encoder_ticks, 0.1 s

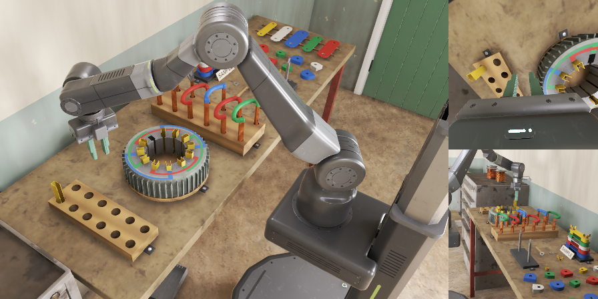R joints -31 50 60 0 70 48, 626 261 130, 0 0 -100, -30 -95 0, 24. Torso joints 431. Base. Camera -65 776 891, 37 -64 -67, -84 -54 5
1697,2619,2730,2047,2846,2598,24,431,0,0,2048

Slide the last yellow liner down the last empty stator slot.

1657,2674,2623,2047,2892,2550,24,431,0,0,2048
